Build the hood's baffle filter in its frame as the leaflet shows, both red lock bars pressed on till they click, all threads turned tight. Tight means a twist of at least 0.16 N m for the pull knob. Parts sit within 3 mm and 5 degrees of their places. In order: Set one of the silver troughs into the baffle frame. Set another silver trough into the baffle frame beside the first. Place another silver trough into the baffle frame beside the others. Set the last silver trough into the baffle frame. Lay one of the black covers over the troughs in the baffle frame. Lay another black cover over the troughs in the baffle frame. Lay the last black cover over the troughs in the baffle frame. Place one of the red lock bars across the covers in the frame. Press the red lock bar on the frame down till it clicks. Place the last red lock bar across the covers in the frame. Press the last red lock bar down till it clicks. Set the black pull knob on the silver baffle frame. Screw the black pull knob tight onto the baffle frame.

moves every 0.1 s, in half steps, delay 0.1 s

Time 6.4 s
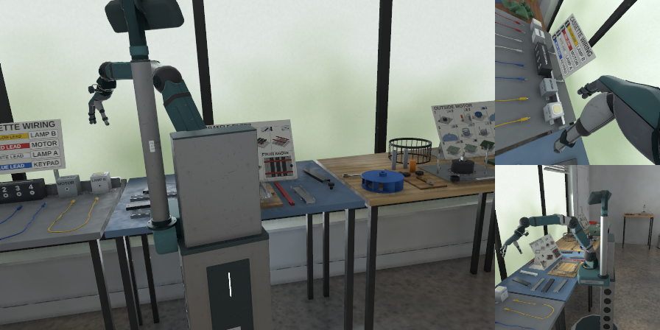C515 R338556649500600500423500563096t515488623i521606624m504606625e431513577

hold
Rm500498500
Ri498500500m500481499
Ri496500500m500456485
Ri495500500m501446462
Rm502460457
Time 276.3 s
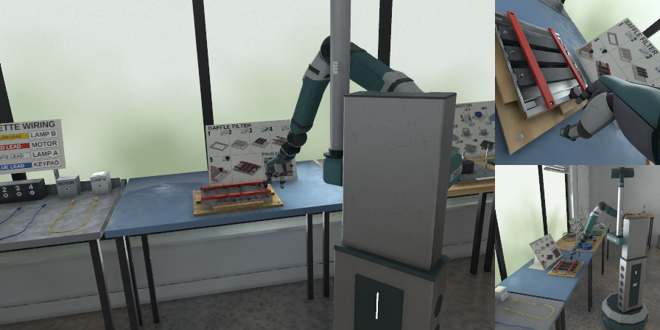C515 R522625619499600500439499579037t515509625i514579625m506543574e570497563

R482500487500496500500i503506500
R478500489500494500500i503508501
R478500492i503511501
R478502495i502513500
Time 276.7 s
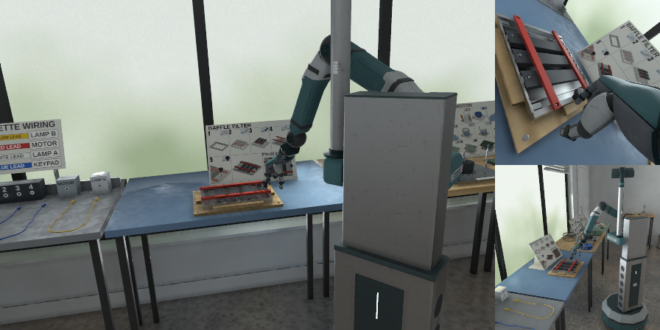C515 R519625617499600500437499578036t515509625i516577626m506543574e569497562

R479502499499496498500i502514500
R480502501i500515499
R483502504500496500500i500516499
R486502508i500515499
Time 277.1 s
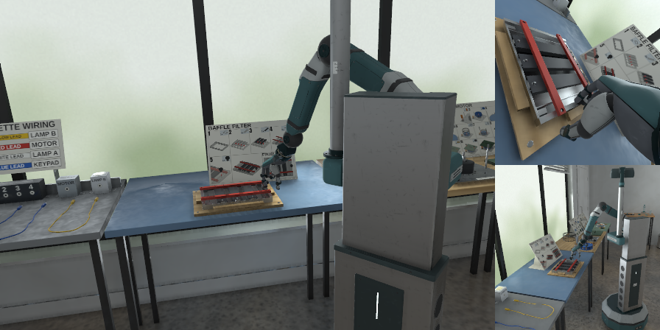C515 R516625616500600500435500576040t515509625i519585626m506543574e567498562

R490500513500500500500i499511499
R494498515i498506499
R496500511i498500499
R499500511i498497500
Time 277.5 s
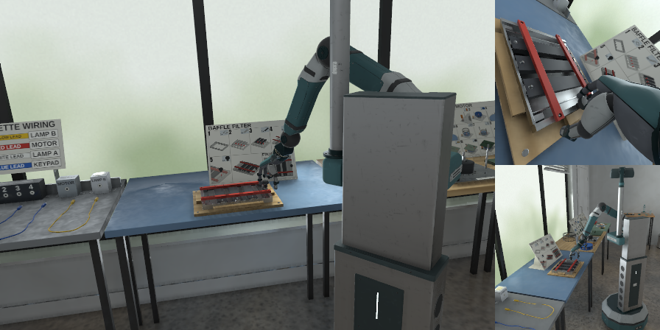C515 R514626618500600500435500576045t515509625i518594625m506543574e567499562

R502500512500502500500i497495500
R507498512i497494500
R509500511500502500500i497493500
R512500511500504500500i497492501
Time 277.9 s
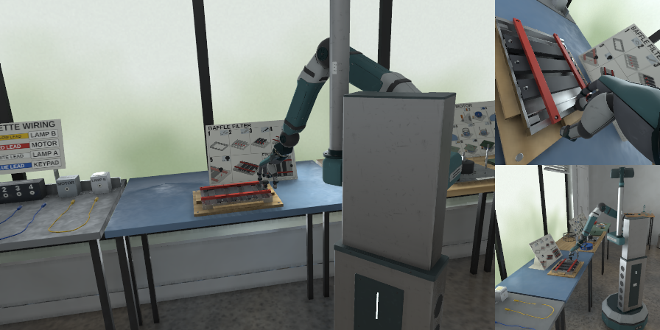C515 R514625620500600500436500577044t515509625i516592625m506543574e567499563

R514500512i497491501
R516500510500504500500i498490501
R519500508i498488500
R519500505500504500500i499487500
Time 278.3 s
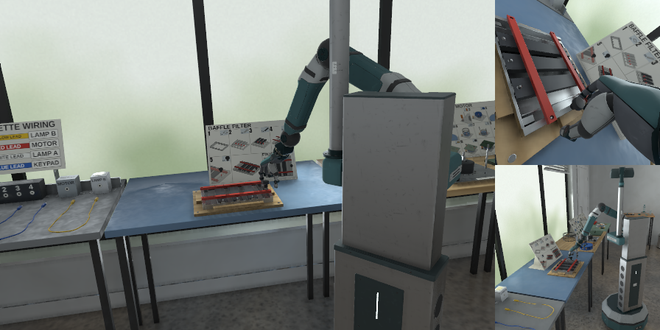C515 R516625622500600500437499578044t515509625i514591625m506543574e568500564

R520500502i500486500
R517500499i502487500
R515500496500502500500
R513500494
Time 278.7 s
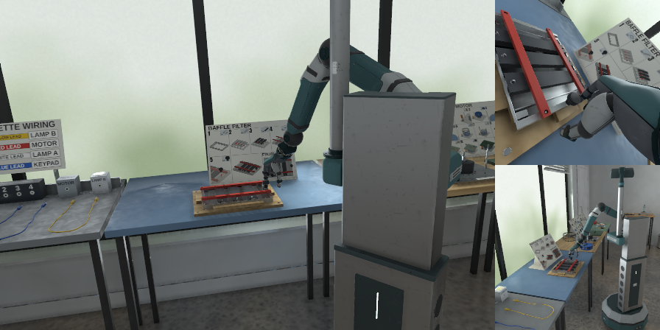C515 R519625623500600501439499579040t515509625i513584625m506543574e569499565

R512500490i503492500
R508502488
R506502488i503497500
R502500486i502499500
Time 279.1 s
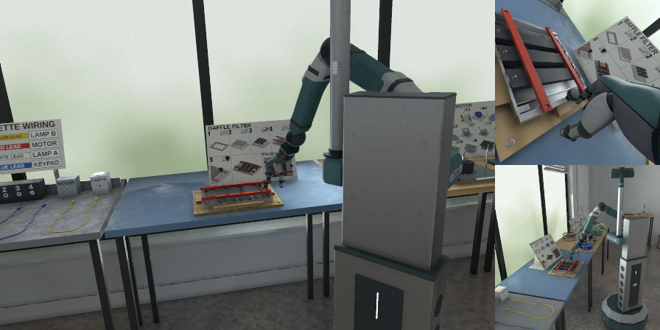C515 R521626622499600501439499579037t515509625i515577625m506543574e570498564

R499500486i502501501
R495500484499498498500i502502501
R492500483499496498500i502503501
R487502484i502503500
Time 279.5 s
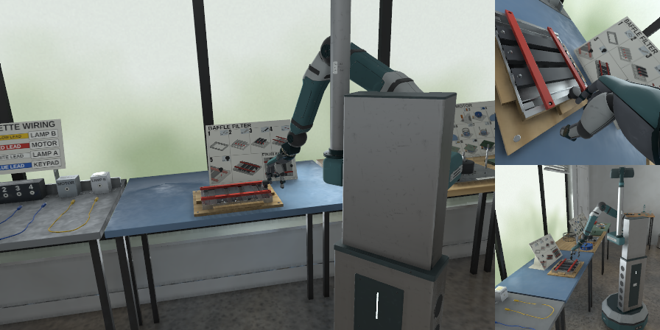C515 R522625620500600500439500579037t515509625i515579626m506543574e570497564

R486502486500496500500i502504500
R483502485500494500500i503506500
R479502486i503508500
R477500490i503510500
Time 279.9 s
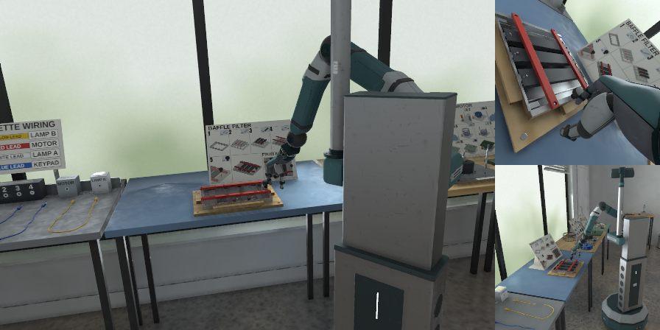C515 R520625617499600500438499578036t515509625i515577625m506543574e569497563

R478502495500496500500i502512500
R480502498500496500500i501513500
R483502501500496500500i500515500
R484500505i499515500
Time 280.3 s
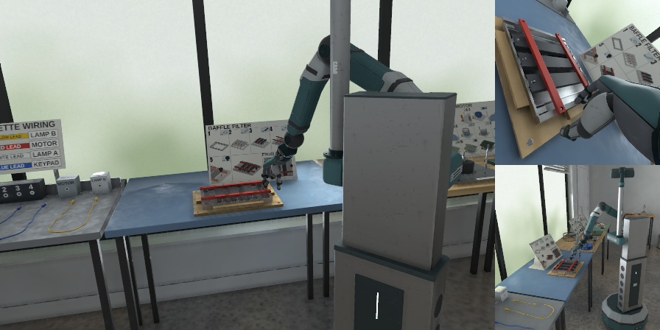C515 R517626616499600500436499577037t515509625i518579626m506543574e568498562

R485500507499498498500i499515499
R489500512i499513499
R494500515
R498500514i498503499
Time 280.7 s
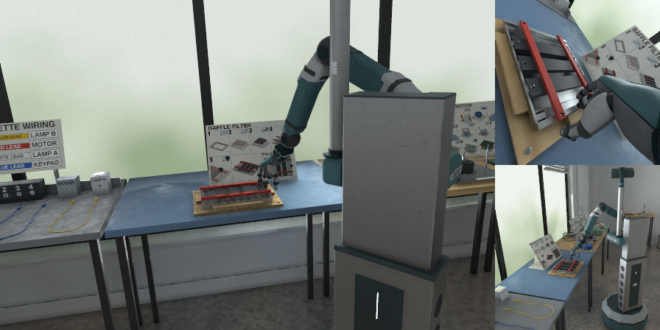C515 R514626618500600500435500576045t515509625i518594625m506543574e567499562

R500498513501502502500i498498499
R502498512i497495500
R504500512500502500500i497494500
R504500512i497493500
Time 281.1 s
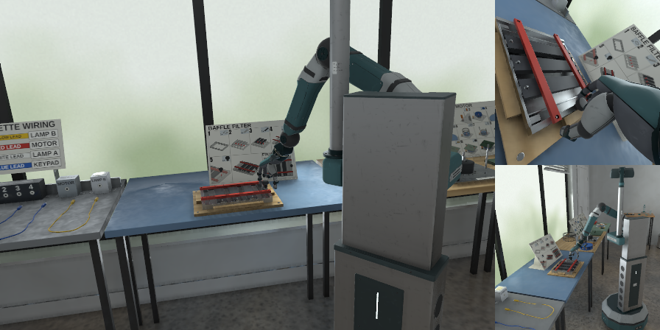C515 R514626620500600500436500577044t515509625i516593625m506543574e567499563

R503500513500502500500i497492500
R503500513i498491501
R503500513i499491501
R503500513500502500500i499492501
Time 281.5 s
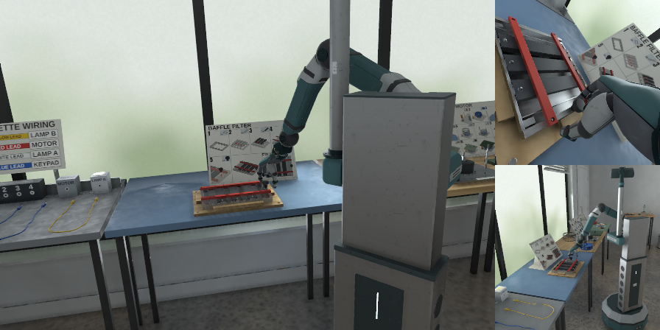C515 R514625622500600501436499577042t515509625i514588625m506543574e567500564

R503502513i499493500
Ri500494500
R503500503
Ri501497500
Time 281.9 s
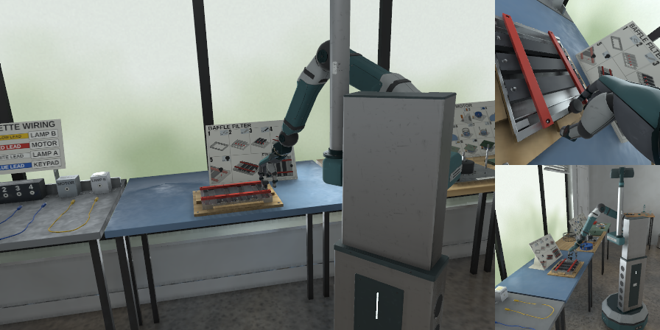C515 R514626624500600501437499577039t515509625i514582625m506543574e567501564

hold
Ri501498500
R502490499
R500474500i501499500
R497468503502494496500
R495478507507486492500i500501500
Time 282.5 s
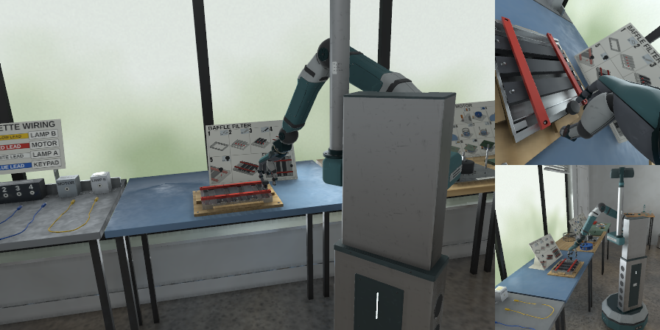C515 R514622625501600501436500577039t515509625i515582625m506543574e568499563

R490488510508482491500i500502500
R489494509510482490500i500502500
R491494508509484492500i500502500
R495496504506488495500
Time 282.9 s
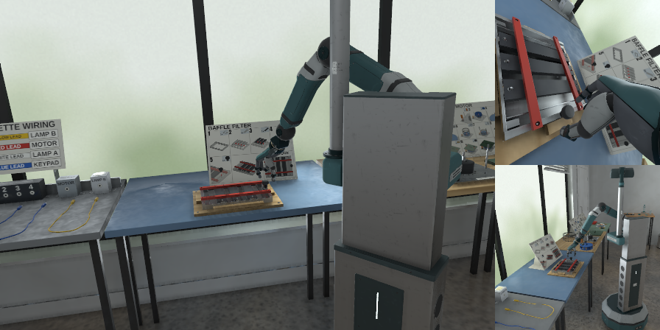C515 R512620627507599508427500568040t515509625i515584625m506543574e568499563

R497498503503494497500
hold
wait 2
Rt500499500i500501500m500500501
Rt500494501i502507501m500502514
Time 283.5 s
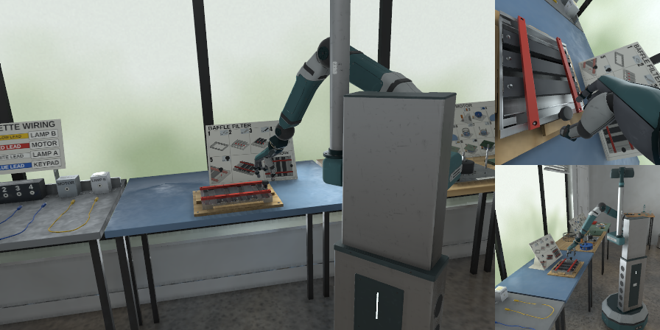C515 R512620627508599509425500566040t515509625i515584625m506543574e568499563

Rt500487501i505513501m499516536
Rt500483499i506514500m499547546
Rt500486497i506513498m501559533
Ri504508498m502539512
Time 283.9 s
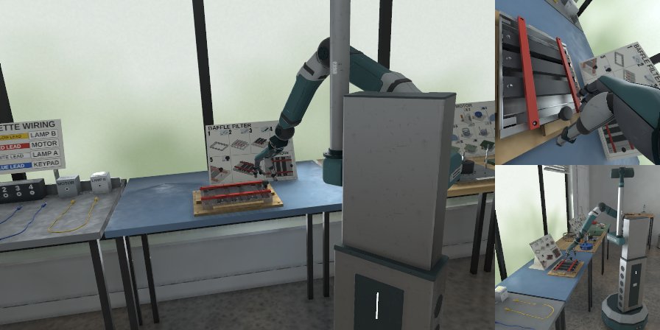C515 R512620627508599509425500566078t515494625i521600626m505573621e568499563

Rm501521501
hold
hold
hold
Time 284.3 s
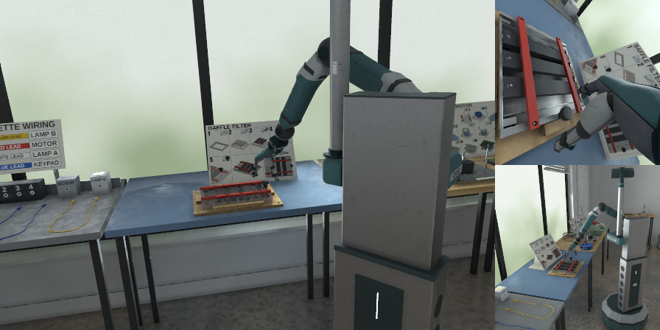C515 R512620627508599509425500566096t515488623i524606624m506605626e568499563

R500502500503494497500t500504502i500498501m500499500
R499504498506490495500t500518502i500488501m500489500
R499506498506488495500t500517501
R499506498506488495500i500489500m500489500
